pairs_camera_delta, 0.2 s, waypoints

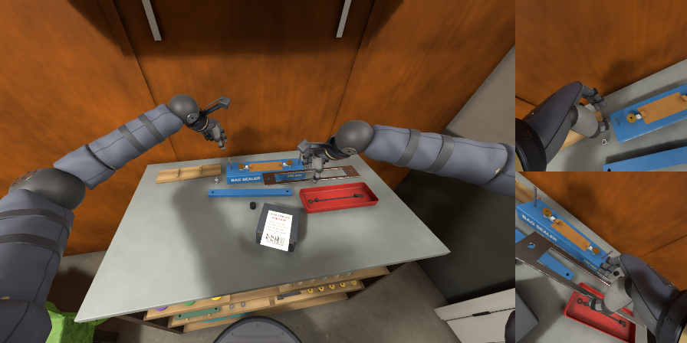R 181 2 578, 1 74 67, -13 -67 73, 53, tips 15 12 124, 24 80 125, 6 80 125, -10 42 56, -22 41 51. L -132 -103 649, 30 67 68, 15 67 -73, 23, tips 16 -29 123, 23 -66 125, 6 -67 125, -10 -40 65, -21 -39 59. Base. Head 0 43. Camera 547, 0 -73 -68

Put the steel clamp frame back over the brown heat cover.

R: position x=-70 y=-55 z=+44 rotation rx=+0.6 ry=-1.5 rz=-0.5 grip=-14 thumb thumb_x=+1 thumb_y=+19 thumb_z=-2 index index_x=-2 index_y=-10 index_z=-1 middle middle_x=+0 middle_y=-9 middle_z=-2 ring ring_x=+0 ring_y=+0 ring_z=+0 little little_x=+1 little_y=-2 little_z=+1 | L: position x=+1 y=+0 z=+0 rotation rx=+0.0 ry=-0.3 rz=-0.4 grip=+7 thumb thumb_x=+0 thumb_y=+5 thumb_z=+1 index index_x=+0 index_y=-3 index_z=+0 middle middle_x=+0 middle_y=-3 middle_z=+0 ring ring_x=+0 ring_y=+0 ring_z=+1 little little_x=+1 little_y=+0 little_z=+1 | base forward=+0 left=+0 turn_left=+0.0 | head pan=+0.1 tilt=+0.0
